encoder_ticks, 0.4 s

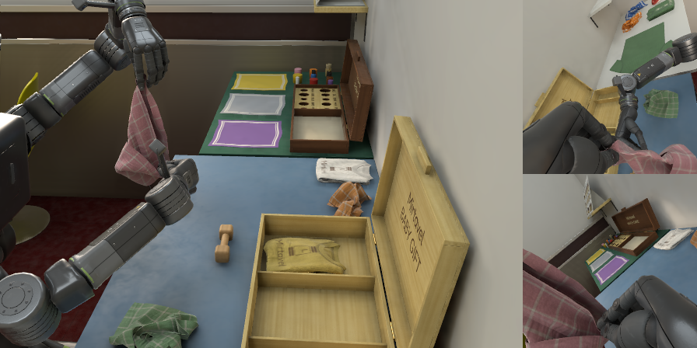R joints 84 28 -63 85 -45 56 -158, 477 60 1027, -71 65 -27, 68 73 0, 0, tips 14 45 124, 22 49 125, 4 47 125, -13 47 121, -27 49 110. L joints 136 37 -73 87 116 -88 9, 442 97 1217, 2 -4 -100, -57 82 -5, 0, tips 14 -45 124, 21 -52 126, 3 -46 125, -13 -47 121, -28 -49 109. Torso joints 181. Base. Camera 796 -957 1561, -8 88 -47, 100 8 -1
3002,2366,1334,3013,1533,2688,245,0,14,45,124,22,49,125,4,47,125,-13,47,121,-27,49,110,3590,2469,1221,3034,3371,1046,2145,0,14,-45,124,21,-52,126,3,-46,125,-13,-47,121,-28,-49,109,181,0,0,2048

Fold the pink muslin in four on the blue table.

3051,2422,1299,3083,1473,2639,292,0,15,43,125,21,50,125,4,51,125,-13,51,121,-27,53,110,3592,2501,1214,3060,3356,1050,2193,0,20,-75,107,19,-30,116,5,-38,121,-13,-47,121,-28,-50,109,181,0,0,2048
